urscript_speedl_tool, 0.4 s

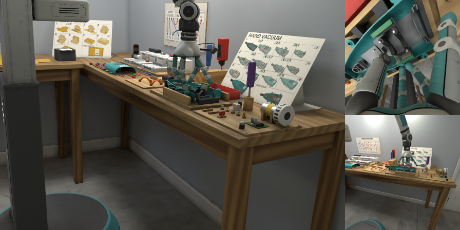R 62 239 1359, 0 100 -2, -85 -1 -53, 15, tips 0 -16 147, 105 -34 136, 9 13 147, -9 13 147, -104 -34 137. Base. Camera 1179, 1 27 96, 100 -4 0

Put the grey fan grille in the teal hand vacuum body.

speedl(in_tool([-0.176, -0.083, -0.057, 0.02, 0.00, -1.18]), a=5)
rq_move(229)
set_thumb([0.000, 0.000, 0.000])
set_index([0.007, -0.003, -0.006])
set_middle([0.000, 0.000, 0.000])
set_ring([0.000, 0.000, 0.000])
set_little([-0.008, -0.003, -0.009])
set_base([0.000, 0.000, 0.000])
